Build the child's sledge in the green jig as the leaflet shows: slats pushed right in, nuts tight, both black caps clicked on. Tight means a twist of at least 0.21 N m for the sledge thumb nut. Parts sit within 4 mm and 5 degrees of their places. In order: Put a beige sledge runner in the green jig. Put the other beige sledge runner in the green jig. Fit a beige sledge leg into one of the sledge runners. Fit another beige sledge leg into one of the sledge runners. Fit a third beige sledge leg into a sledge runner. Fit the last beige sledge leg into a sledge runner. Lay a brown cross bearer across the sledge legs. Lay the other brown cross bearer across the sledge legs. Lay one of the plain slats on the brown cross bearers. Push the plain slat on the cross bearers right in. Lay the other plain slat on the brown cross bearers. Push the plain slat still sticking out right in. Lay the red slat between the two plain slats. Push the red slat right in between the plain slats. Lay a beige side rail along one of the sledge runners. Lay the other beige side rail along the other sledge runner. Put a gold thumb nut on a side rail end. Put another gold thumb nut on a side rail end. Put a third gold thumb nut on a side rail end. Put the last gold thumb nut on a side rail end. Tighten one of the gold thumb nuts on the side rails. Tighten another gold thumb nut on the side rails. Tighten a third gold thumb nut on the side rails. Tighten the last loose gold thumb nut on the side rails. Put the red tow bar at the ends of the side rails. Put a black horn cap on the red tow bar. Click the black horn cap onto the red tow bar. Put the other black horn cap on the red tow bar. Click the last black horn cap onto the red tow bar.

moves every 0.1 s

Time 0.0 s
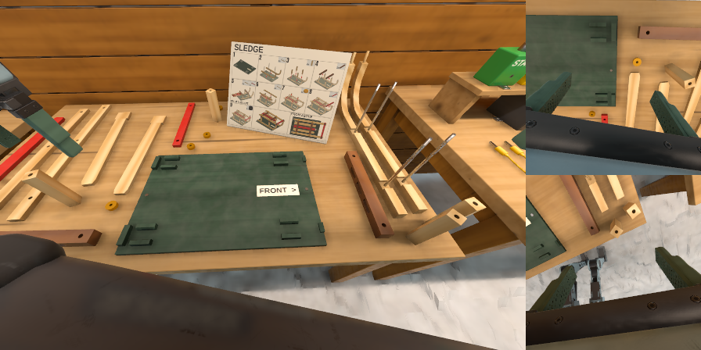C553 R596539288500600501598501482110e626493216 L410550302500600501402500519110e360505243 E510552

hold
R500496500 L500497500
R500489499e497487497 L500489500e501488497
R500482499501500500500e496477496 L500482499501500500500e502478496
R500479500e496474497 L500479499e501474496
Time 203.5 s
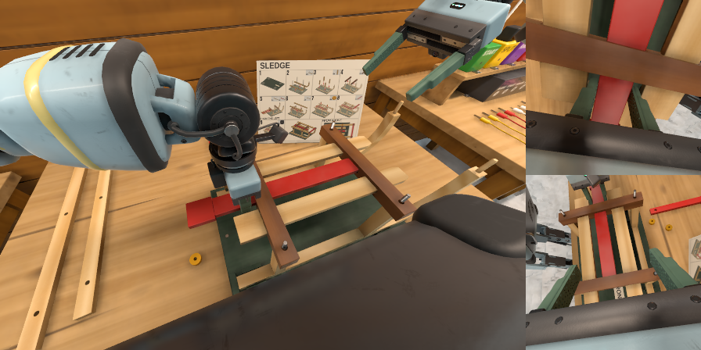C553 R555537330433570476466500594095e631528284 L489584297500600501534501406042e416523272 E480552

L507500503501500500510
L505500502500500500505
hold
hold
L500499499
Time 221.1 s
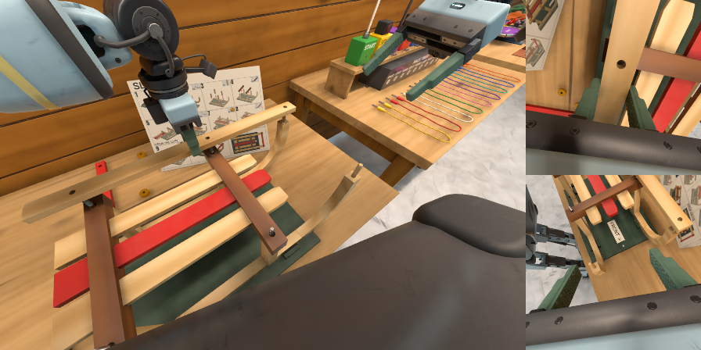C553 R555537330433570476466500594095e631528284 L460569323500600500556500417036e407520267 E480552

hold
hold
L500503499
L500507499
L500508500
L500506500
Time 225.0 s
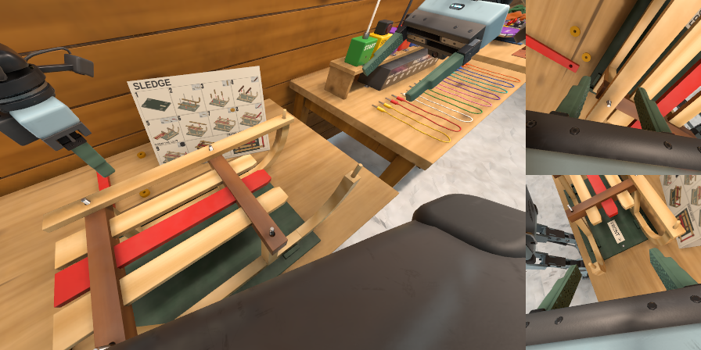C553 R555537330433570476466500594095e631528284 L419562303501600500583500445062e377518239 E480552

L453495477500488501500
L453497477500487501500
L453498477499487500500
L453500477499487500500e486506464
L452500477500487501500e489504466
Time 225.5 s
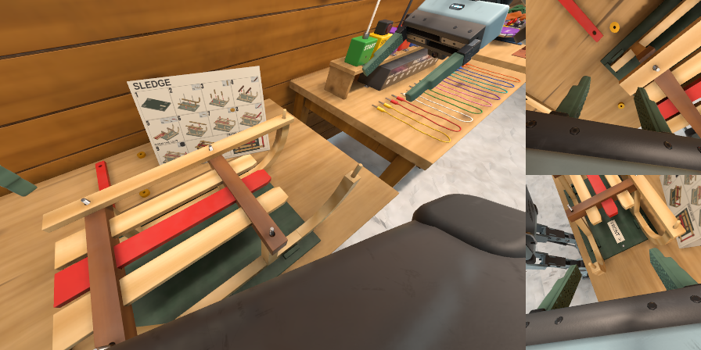C553 R555537330433570476466500594095e631529284 L395561292501600500593499464062e367521219 E480552

L452499477500487501500
L452499477500487500500
L453501477500488500500
L453501477500487500500
L454504478500487500500
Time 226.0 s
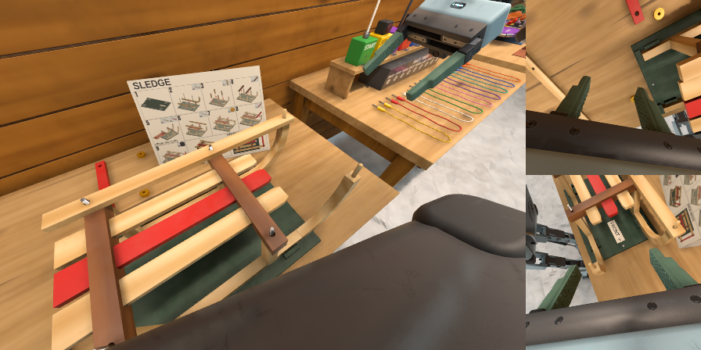C553 R555537330433570476466500594095e631528284 L366560277501600501600499491062e362526203 E480552

L455508478500487501500
L458514479500488501500
L461521481500488500500e499507484
L463528482499487500500
L464533483500487501500
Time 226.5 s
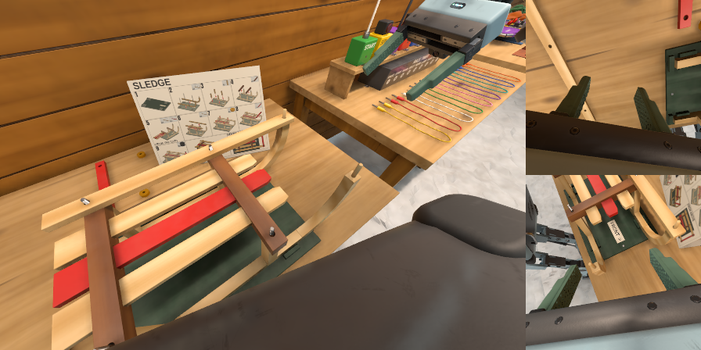C553 R555537330433570476466500594095e631528284 L342570266501600500599499516062e361531193 E480552

L465536483500487501500
L466536483500487501500
L466536483500487501500
L466537483500487500500
L466537483500487500500
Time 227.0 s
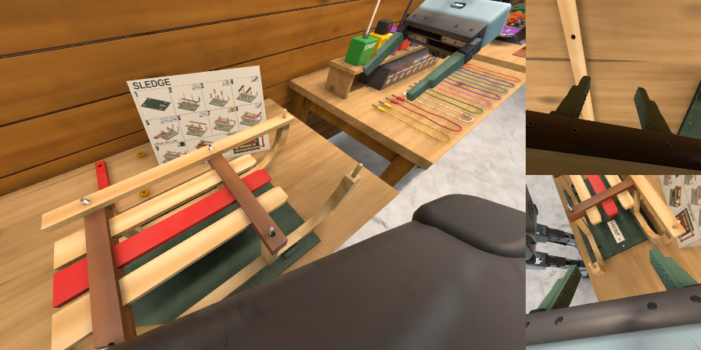C553 R555537330433570476466500594095e631528284 L323591256501600500592499540062e361537189 E480552

L466536484500488501500
L467534485501488501500
L470532485501489501500
L478524489500492501500
L486515494500495500500
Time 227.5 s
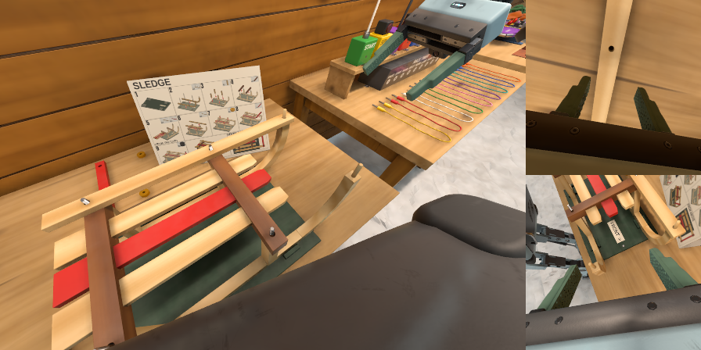C553 R555537330433570476466500594095e631528284 L306608248500600501581500558062e361541195 E480552

L494506498500497500500
hold
hold
L500512499e500498503
L500523499500500501500e499503505
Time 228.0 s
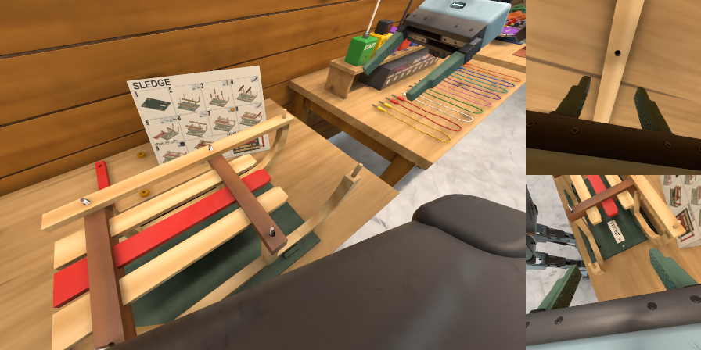C553 R555537330433570476466500594095e631528284 L305610248500600501580500561062e361542197 E480552

L499527500
L500529500
L500526500
L500521499
L500512500
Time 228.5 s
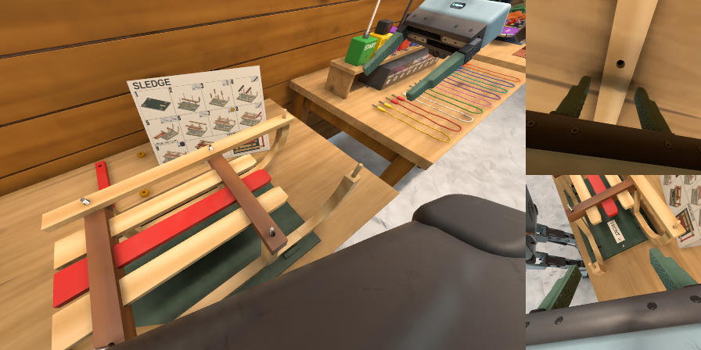C553 R555537330433570476466500594095e631528284 L304626247499600500580501560062e361547200 E480552

hold
hold
L500499500500500500460
L500500500500500500460
L500500500500500500460
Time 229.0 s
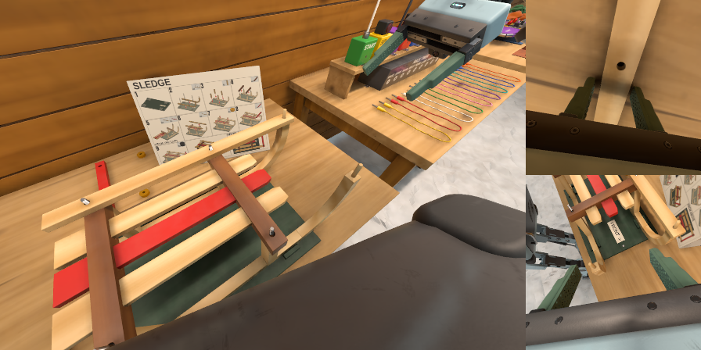C553 R555537330433570476466500594095e631528284 L304627248499600501580501560042e361547201 E480552

L500500500500500500460
L500500500500500500490
L500500500500500500490
L500500500500500500490
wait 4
L504484501500502500500
L510467502500504500500
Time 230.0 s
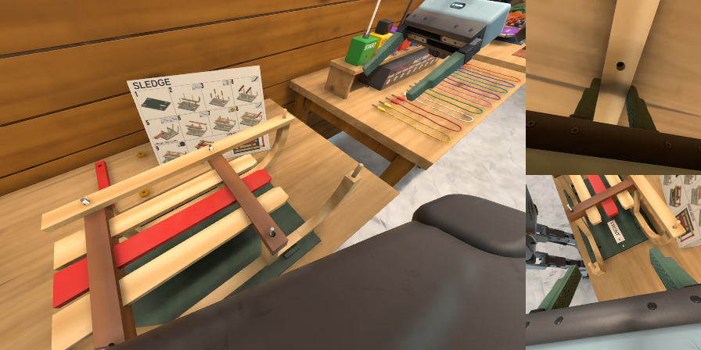C553 R555537330433570476466500594095e631528284 L306623248499600501581501559036e361546199 E480552

L519458505501508500500
L527457507500511500500
L530457508500512500500
L531458508500513499500
L531458508500513499500
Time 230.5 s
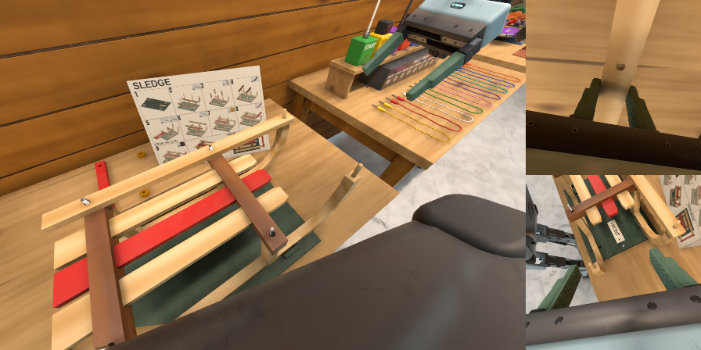C553 R555537330433570476466500594095e631528284 L321599251499600501592501540036e361540186 E480552

L531458509500513500500
L531458508500513500500
L531457508500514499500
L531457509500513499500
L531457509500513500500
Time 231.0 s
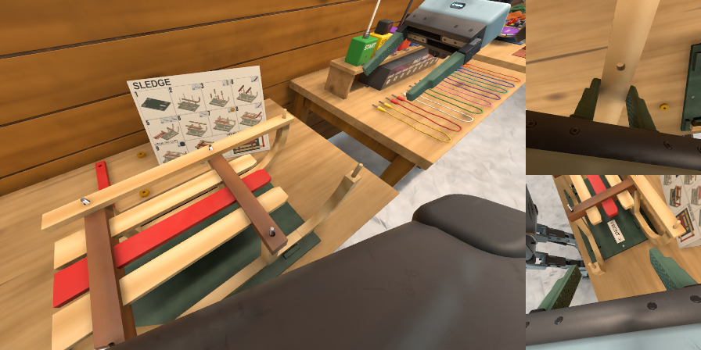C553 R555537330433570476466500594095e631528284 L338576256499600501599501515036e362537183 E480552

L531458508500513500500e501488508
L532458509500513499500e500485510
L532460509500513499500
L534464509499513500500
L537471510500513500500
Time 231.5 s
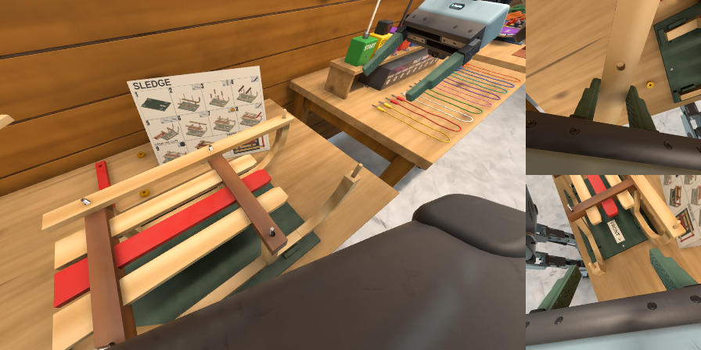C553 R555537330433570476466500594095e631528284 L356555261499600501599501490036e362530188 E480552

L540478511500513500500
L544487511500513499500
L548494512500513499500
L550498513500513500500e502488516
L551499514500513500500
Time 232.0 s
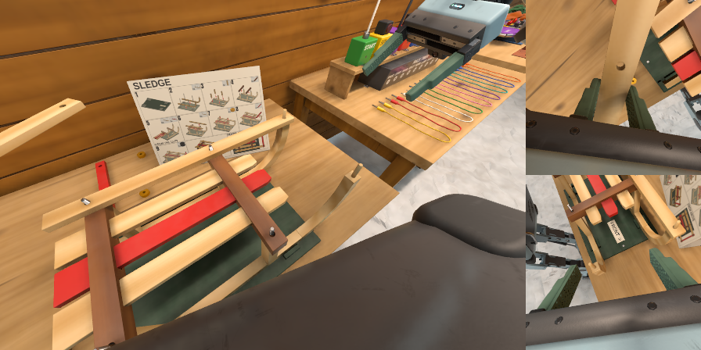C553 R555537330433570476466500594095e631528284 L382550267499600501594502465036e362525197 E480552

L551499514500513499500
L551500514500513499500
L550501513500513499500e508485529
L551501513500513500500
L551499514500513500500
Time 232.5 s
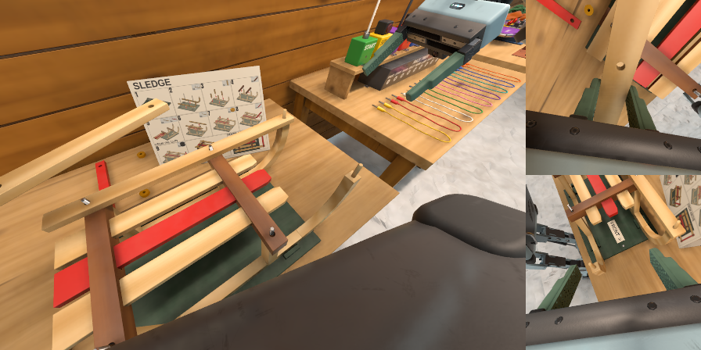C553 R555537330433570476466500594095e631528284 L411550274499600501582502443036e366517212 E480552

L551499514500513499500
L551500514500514499500e518485537
L551500513500513500500e522484538
L551500513500513500500e525487539
L551500513500513499500e528489538
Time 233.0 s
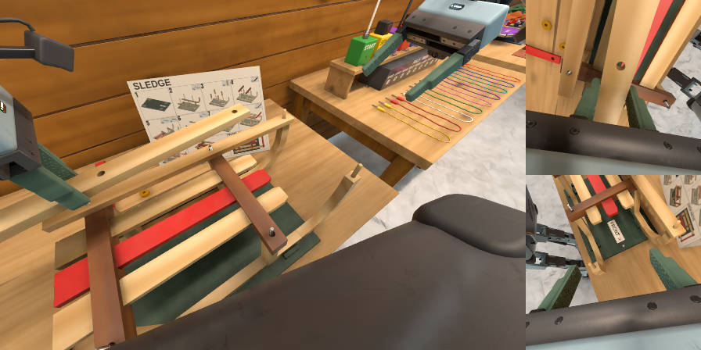C553 R555537330433570476466500594095e631528284 L439550281500600501565501424036e377510234 E480552

L551499514500513499500e531489537
L550499514500513500500e534490536
L550500513500513500500e536492534
L550500513500513500500e538494532
L549500513500512500500e538496529
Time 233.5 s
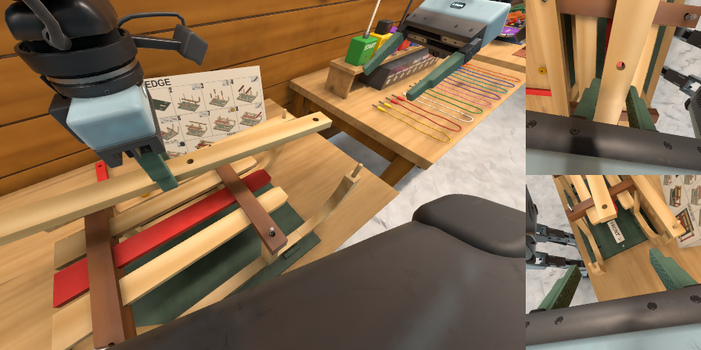C553 R555537330433570476466500594095e631528284 L465550288499600500546501411036e397504253 E480552

L545500512501511499500e536497524
L533499508501508499500
L519499505500505500500
L508500502
hold
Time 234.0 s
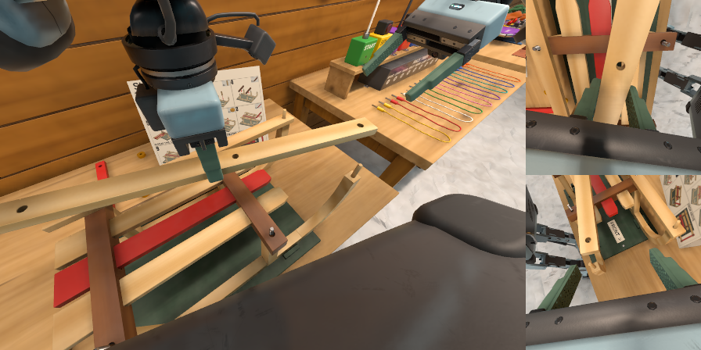C553 R555537330433570476466500594095e631528284 L481550292500600501533501406036e410504262 E480552

hold
L499499500
hold
L499499500
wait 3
B498499502
B494493509
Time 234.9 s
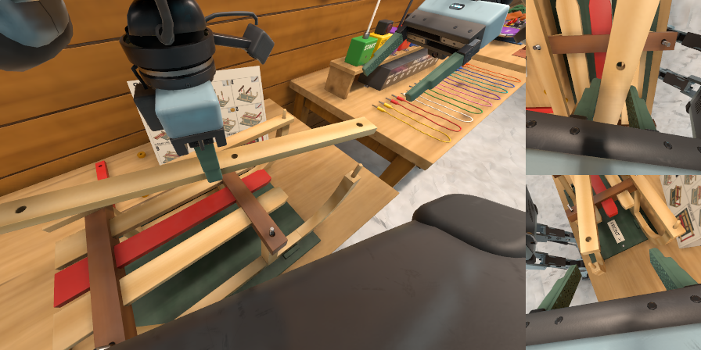C553 R555537330433570476466500594095e631528284 L480550292500600501533501406036e410504261 E480552

B488486518
B481479526
B476473532
B473469537
B472467540
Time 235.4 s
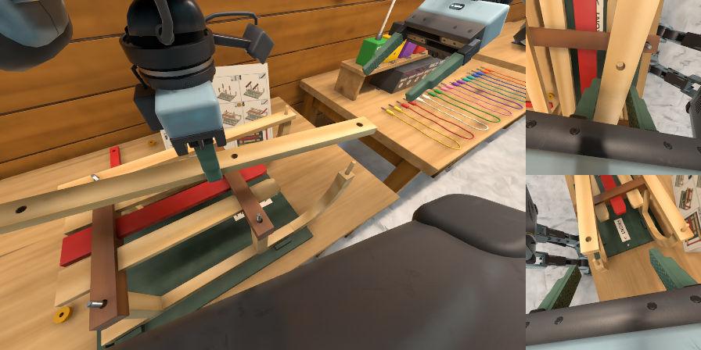C553 R555537330433570476466500594095e632528285 L480550292500600501533501406036e411504259 E480552

B472467540
B474469537
B478473532
B482479526
B487485519
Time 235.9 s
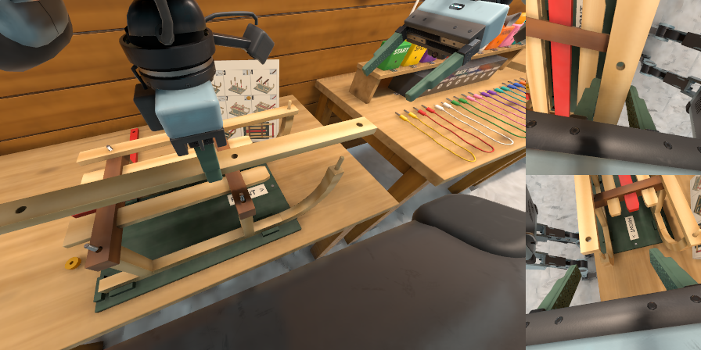C553 R555537330433570476466500594095e631528285 L480550292500600501533501406036e410504260 E480552

B493493509
hold
hold
hold
L500499500
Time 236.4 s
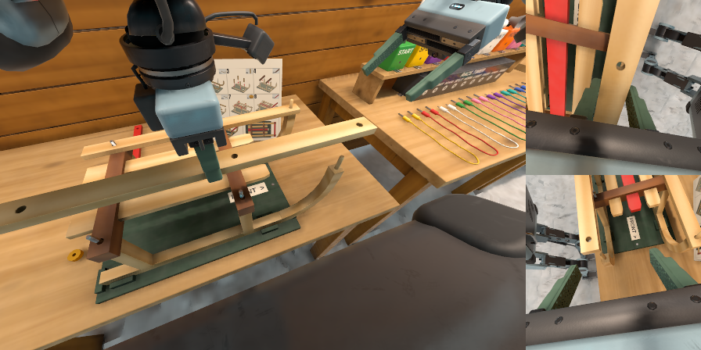C553 R555537330433570476466500594095e631528284 L480550292500600501533501406036e410504262 E480552

hold
hold
hold
hold
L500500500
L500506500
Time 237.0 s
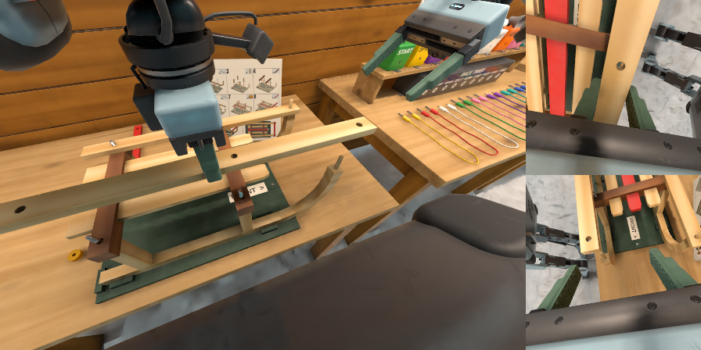C553 R555537330433570476466500594095e631528284 L480550292500600501533501406036e410504262 E480552

L499513500
L499523501
L499530501
L499525501
L499516501500500499500
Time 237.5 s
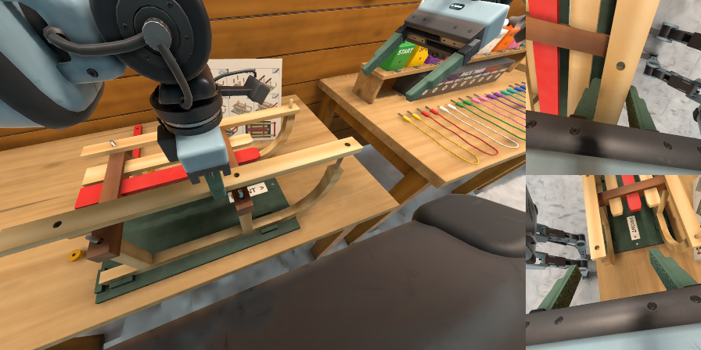C553 R555537330433570476466500594095e631528284 L480563293500600501533501406036e408510264 E480552

L500507500
hold
hold
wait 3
L501500500
hold
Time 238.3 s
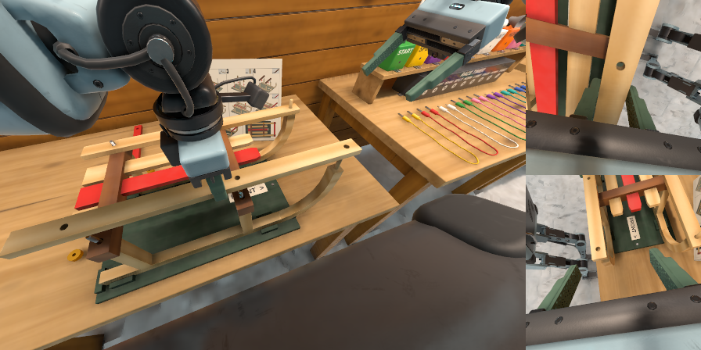C553 R555537330433570476466500594095e631528284 L480565293501600501533501406036e408511264 E480552

hold
hold
L500505501
L500510501
L500509500
L500506500
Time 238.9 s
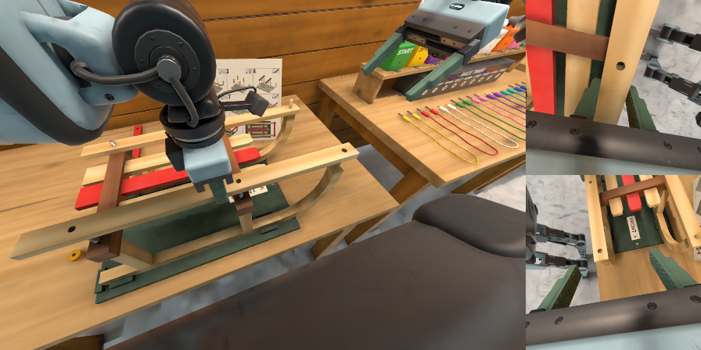C553 R555537330433570476466500594095e631528284 L480568293501600501534501406036e408513265 E480552

L500504500
L500504500
hold
hold
hold
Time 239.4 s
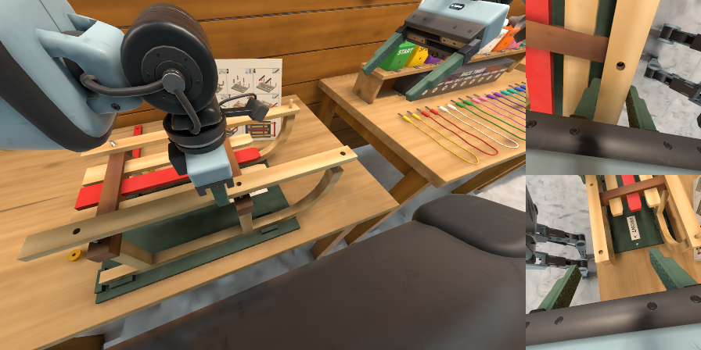C553 R555537330433570476466500594095e631528284 L480570293501600501533500406036e408514265 E480552

L500503500
L500507500
L500508500
L500506500
L500503500
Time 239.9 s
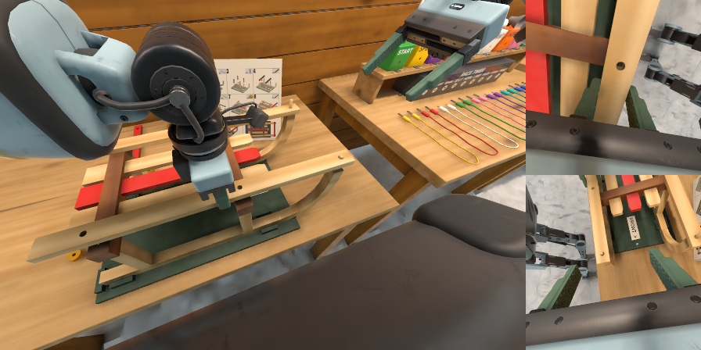C553 R555537330433570476466500594095e631528284 L480573293501600501533500406036e407516266 E480552

hold
hold
L500507500
L500513500e500503501
L500511501
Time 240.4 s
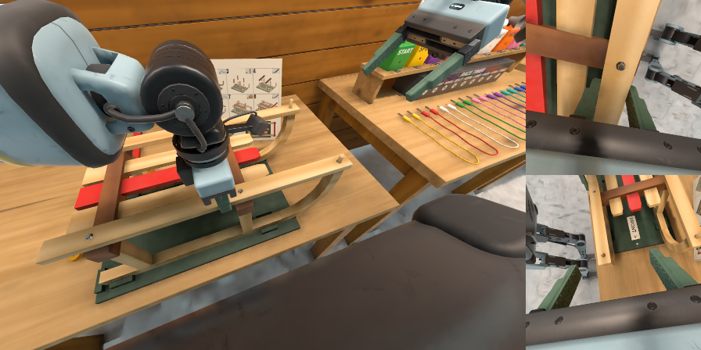C553 R555537330433570476466500594095e631528284 L480576293501600501534500406036e407517266 E480552

L500505501
L500502500
L500501499
L499502498
L499502498
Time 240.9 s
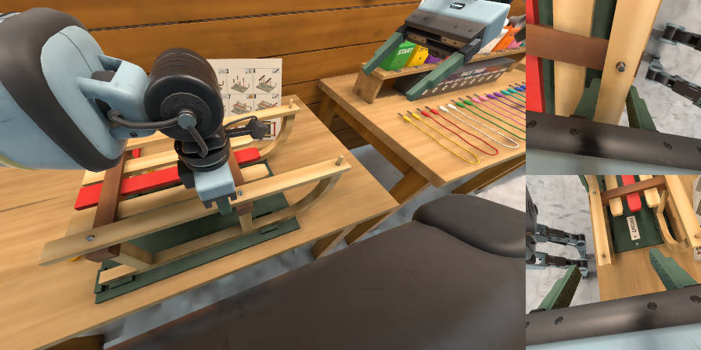C553 R555537330433570476466500594095e631528284 L480578293500600501534501406036e407517266 E480552

hold
L500501501500501501516
hold
L500501501500500500500
hold
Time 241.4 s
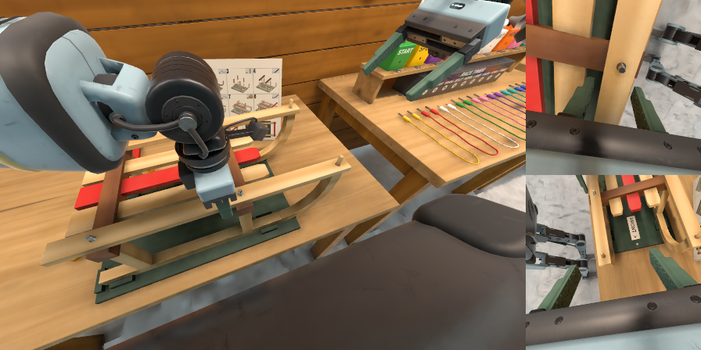C553 R555537330433570476466500594095e631528284 L480578293500600501533501406052e407518266 E480552

hold
hold
L498485499500500500504
L492472499
L475472497
L458479494
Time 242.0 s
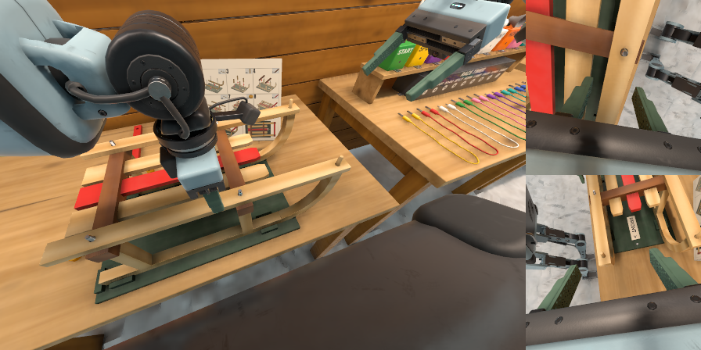C553 R555537330433570476466500594095e631528284 L475569292501600501533501406056e403514262 E480552

L449482493
L447484493e463497467
L448487493e465500466
L448490494e467505466
L446494494e470507465
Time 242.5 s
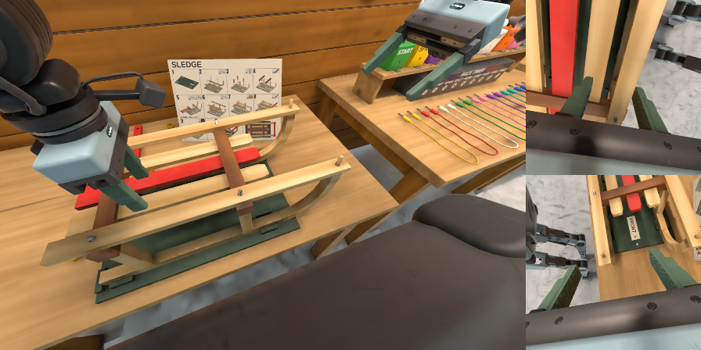C553 R555537330433570476466500594095e631528284 L446561289501600502533501406056e382515244 E480552

L446497493e474507465
L446498493
L446499493
L449505494
L452510494
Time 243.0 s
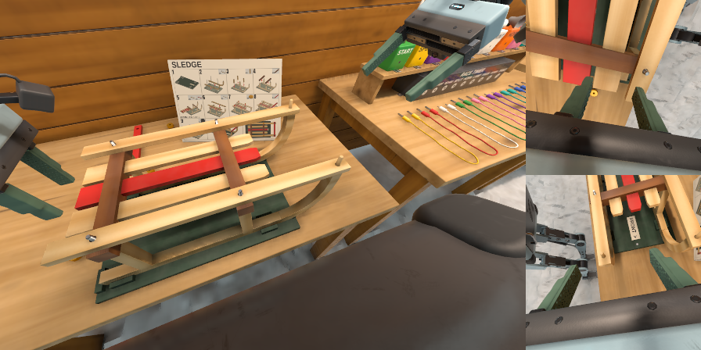C553 R555537330433570476466500594095e631528284 L418561285501600501533501406056e369521225 E480552

L456519495
L461527495e490514476
L466536496
L470543497
L472546497
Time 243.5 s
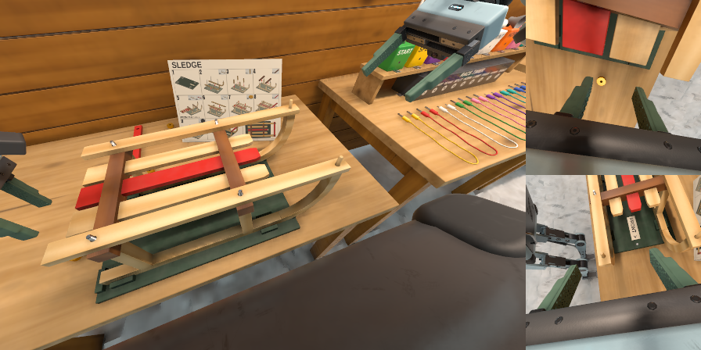C553 R555538330433570476466500594095e631528284 L395578283500600501533501406056e363531212 E480552

L472546496
L472546496
L472546497
L473545497e499511494
L475541497
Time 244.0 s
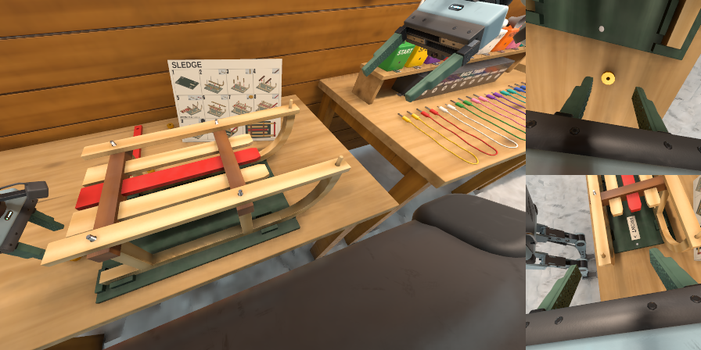C553 R555538330433570476466500594095e631528284 L379604281500600501533501406056e361540206 E480552

L481531497
L488519498
L495508500
hold
hold
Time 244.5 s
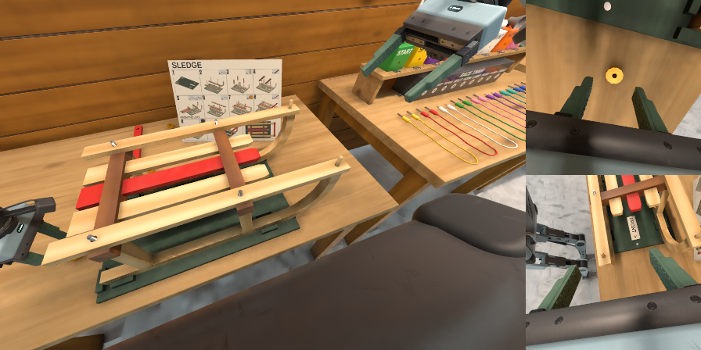C553 R555538330433570476466500594095e631529284 L373614281500600501533501406056e361543205 E480552

hold
L500511500
L500521499
L500523499
L500520499
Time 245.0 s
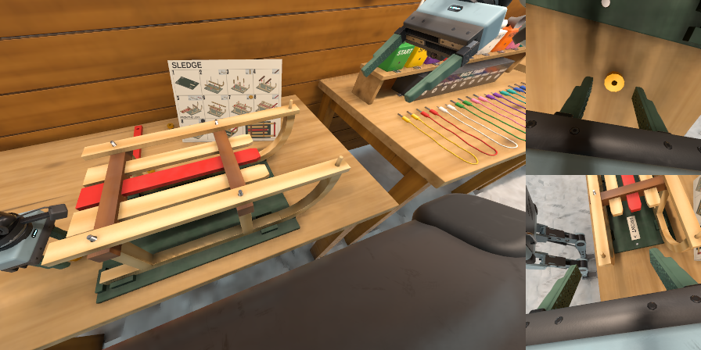C553 R555538330433570476466500594095e631529284 L373621280500600501533501406056e361545206 E480552

L500519500
L500517500
L500510500
hold
hold
L500500500500500501460
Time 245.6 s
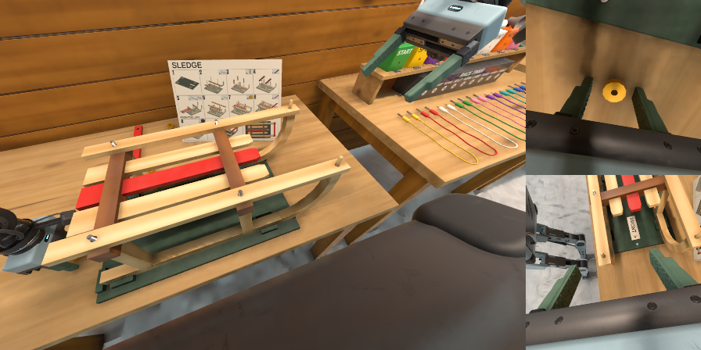C553 R555538330433570476466500594095e631529284 L373628280500600501533501406056e362548208 E480552

L500500500500500501460
L501500500500500500460
L500500500500500500462
hold
hold
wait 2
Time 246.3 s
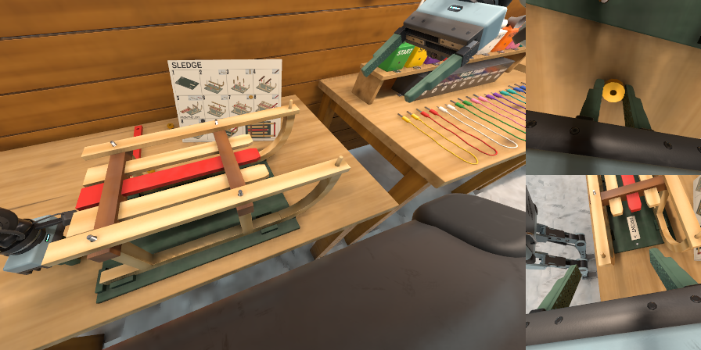C553 R555538330433570476466500594095e631529284 L373628280499600501533502406027e362548208 E480552

L502483500
L504465499e498486493
L508453499e498483492
L512450498e499485494
L514449499e500485497
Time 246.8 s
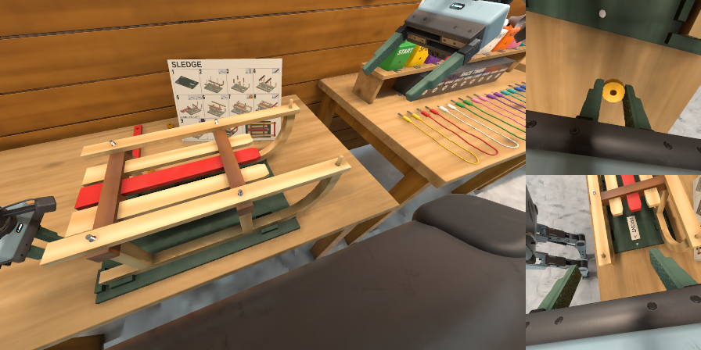C553 R555537330433570476466500594095e631528284 L376609280499600502533502406027e361541204 E480552

L514450499
L513450499
L513449499
L514449499
L514450498e503483506
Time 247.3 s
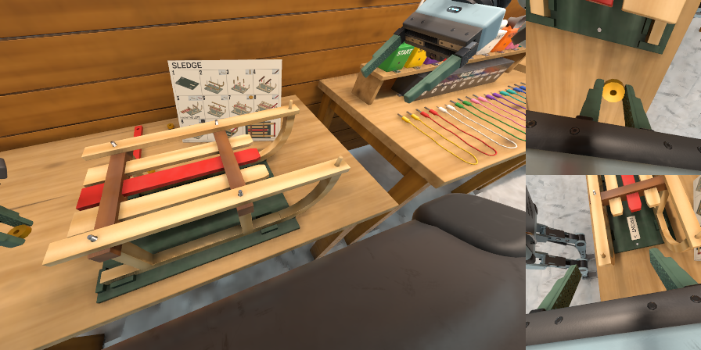C553 R555538330433570476466500594095e631529284 L384581279499600502533502406027e361534205 E480552

L517453498e503482507
L521459498e504483510
L529471498e504485511
L538483496
L546493495
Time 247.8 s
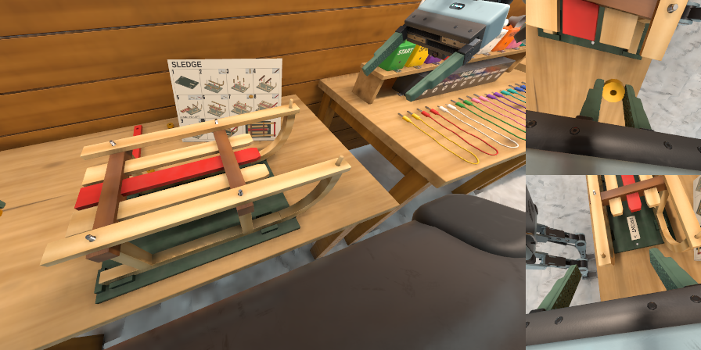C553 R555537330433570476466500594095e631528284 L399561277499600501533502406027e364524210 E480552

L551500495
L551506495
L547509495e509492524
L535508496e507492517
L523505498
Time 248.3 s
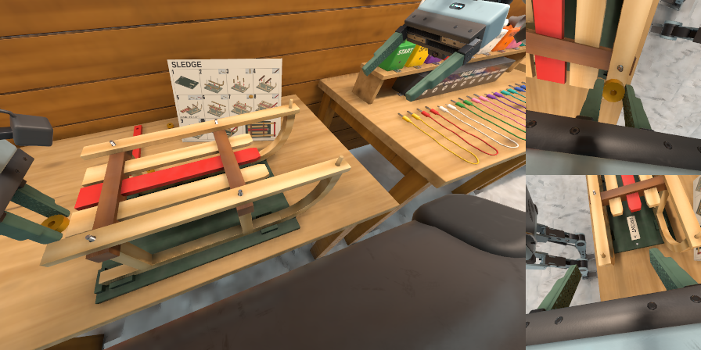C553 R555537330433570476466500594095e631528284 L423563274499600501533502406027e368520222 E480552

L511502499500500499500
hold
hold
hold
hold
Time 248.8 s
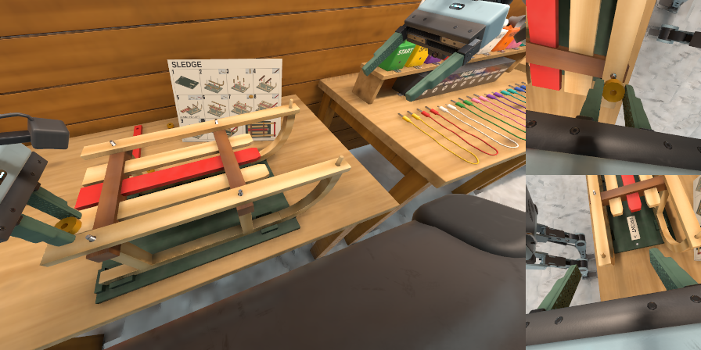C553 R555537330433570476466500594095e631528284 L427564274500600501533501406027e369520224 E480552

L500510500
L500519500
L499518500
L499512500
L500508500
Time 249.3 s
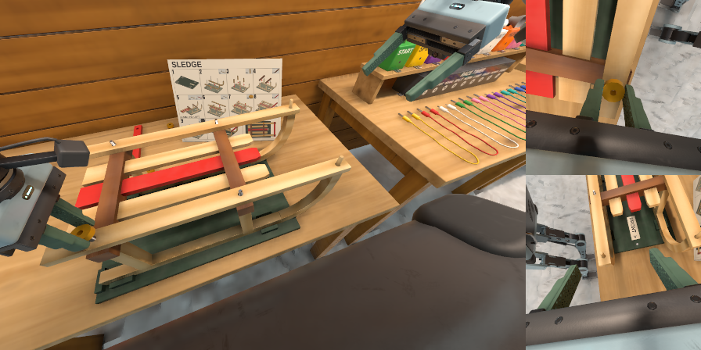C553 R555537330433570476466500594095e631528284 L427572274500600501533501406027e368523224 E480552

L500506500
L500504500
hold
hold
hold
L500500500
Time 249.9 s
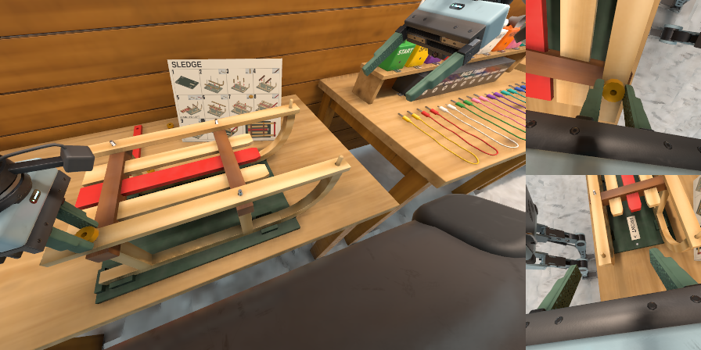C553 R555537330433570476466500594095e631528284 L427573274500600501533501406027e368524224 E480552

L500501500499500501517
hold
hold
hold
hold
hold
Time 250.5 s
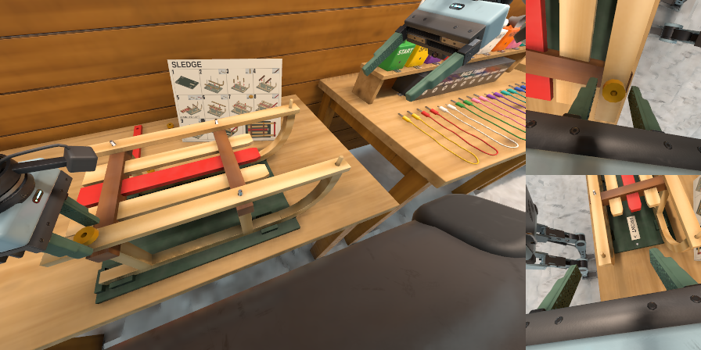C553 R555537330433570476466500594095e631528284 L427574274499600500533501406044e368524225 E480552

L501487502500500500512
L504475507
L513481521e512487521
L521494536e520488535
L525501544500500499500e525493541
